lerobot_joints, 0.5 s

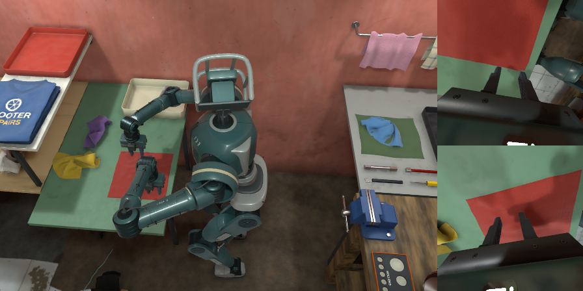R joints 58 27 -63 101 63 -105 153, 447 -99 861, 2 0 -100, -100 0 -2, 37. L joints 93 34 -108 126 81 -76 2, 327 99 860, 2 0 -100, -100 1 -2, 38. Torso joints 363. Base. Camera -42 918 2274, 6 -61 -79, -100 -8 -1
{"right_j1.pos": 58.4, "right_j2.pos": 26.9, "right_j3.pos": -62.7, "right_j4.pos": 101.2, "right_j5.pos": 62.7, "right_j6.pos": -104.8, "right_j7.pos": 153.5, "right_grip.pos": 34, "left_j1.pos": 93.0, "left_j2.pos": 34.4, "left_j3.pos": -108.0, "left_j4.pos": 126.4, "left_j5.pos": 81.1, "left_j6.pos": -75.7, "left_j7.pos": 2.1, "left_grip.pos": 35, "t1.pos": 362.9, "forward.pos": 0.0, "left.pos": 0.0, "turn_left.pos": 0.0}

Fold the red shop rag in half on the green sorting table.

{"right_j1.pos": 49.9, "right_j2.pos": 36.8, "right_j3.pos": -64.5, "right_j4.pos": 124.1, "right_j5.pos": 60.9, "right_j6.pos": -105.6, "right_j7.pos": 164.0, "right_grip.pos": 34, "left_j1.pos": 90.7, "left_j2.pos": 32.3, "left_j3.pos": -109.6, "left_j4.pos": 129.1, "left_j5.pos": 76.0, "left_j6.pos": -75.4, "left_j7.pos": 9.3, "left_grip.pos": 35, "t1.pos": 362.5, "forward.pos": -0.2, "left.pos": 0.1, "turn_left.pos": 0.0}
